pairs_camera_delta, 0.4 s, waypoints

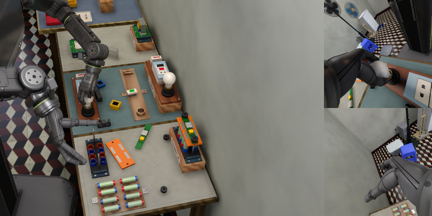R -181 82 1041, 89 33 31, -23 92 -31, 81, tips 13 -10 103, 18 89 104, 3 90 105, -11 90 102, -24 88 86. L -312 -43 1757, -6 69 72, 36 -65 66, 43, tips 15 -10 104, 20 -66 105, 5 -67 105, -9 -36 47, -18 -36 42. Base. Camera 1339, 6 -70 -71

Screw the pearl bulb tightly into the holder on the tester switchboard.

R: position x=+1 y=-1 z=+1 | L: position x=+3 y=+1 z=-2 rotation rx=-3.8 ry=+35.4 rz=+35.2 grip=-15 thumb thumb_x=-2 thumb_y=-23 thumb_z=-4 index index_x=-1 index_y=+10 index_z=-2 middle middle_x=+1 middle_y=+10 middle_z=-2 ring ring_x=+1 ring_y=+1 ring_z=+1 little little_x=+1 little_y=+1 little_z=+1 | base forward=+0 left=+0 turn_left=+0.0
